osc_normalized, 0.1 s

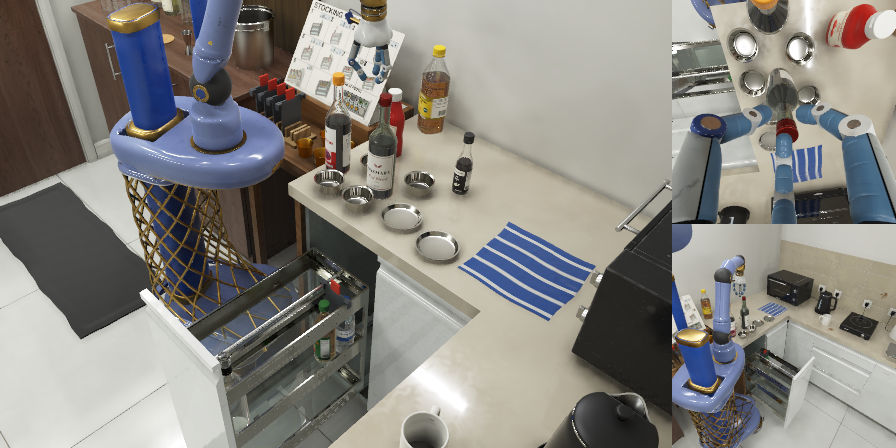R 485 96 824, 0 7 -100, 84 55 4, 28, tips 0 -22 146, 19 11 146, -19 11 147. Base. Camera 980 -1163 1480, -33 69 -65, 90 43 1

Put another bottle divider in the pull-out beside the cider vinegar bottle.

[-0.064, 0.134, -0.017, -0.013, 0.006, -0.103, 0.61, 0.000, 0.000, 0.000, 0.000, 0.000, 0.000, 0.000, 0.000, 0.000, 0.000, 0.000, 0.000]
